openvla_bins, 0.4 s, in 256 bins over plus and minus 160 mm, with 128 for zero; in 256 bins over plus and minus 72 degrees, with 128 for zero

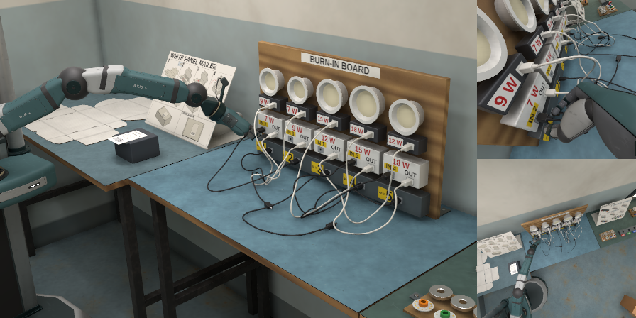R 48 -92 2047, 51 20 84, 58 63 -51, 13, tips 15 27 124, 15 67 125, 6 43 73. Base. Camera 802, -5 -92 -38

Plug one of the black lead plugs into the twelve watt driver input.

97 116 96 128 131 129 40 128 128 128 128 128 128 128 128 128 128 128 128
